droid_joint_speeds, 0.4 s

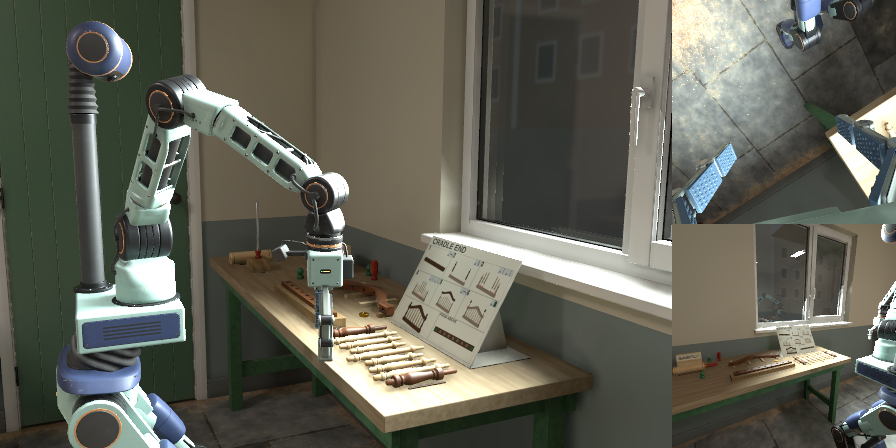R joints 79 32 28 95 -13 60 -29, 302 -420 207, 1 7 -100, 32 95 7, 138. Torso joints 325. Base. Camera -91 -1441 592, 38 92 -15, 93 -38 0

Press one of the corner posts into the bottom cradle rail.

[-0.47, 0.19, -0.41, -0.17, 0.32, 0.02, 0.97, 0.00, 0.000, 0.000, 0.000, 0.000]
